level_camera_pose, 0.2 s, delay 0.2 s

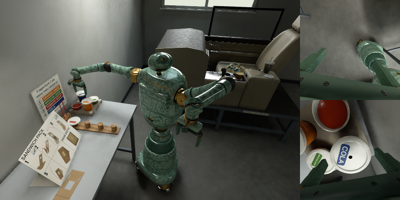R -652 928 1422, 0 100 0, -91 0 41, 110. L 199 701 639, 0 100 0, -73 0 68, 110. Base. Camera 1072, 0 58 81, 100 -1 0
R337732605500600500409500541110 L550675410500600500427500568110 B500500500

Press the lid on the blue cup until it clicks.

R337731606
